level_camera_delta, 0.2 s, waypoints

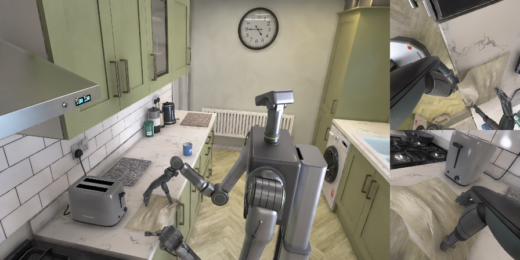R -191 895 1123, 6 95 -30, -98 0 -19, 114, tips 18 -13 147, 25 124 148, 5 125 149, -15 126 145, -34 123 122. L -131 887 916, -12 14 98, 7 -99 15, 0, tips 16 -58 146, 26 -63 150, 3 -56 148, -15 -57 145, -33 -60 130. Camera 1828, 1 37 93, 100 -2 0

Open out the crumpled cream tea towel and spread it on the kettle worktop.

R500495500500500500493t500508501i500493501m500495500r500495500l500497502 L500500500500500500500t509459474i496528486m503511494r500499500l500500500
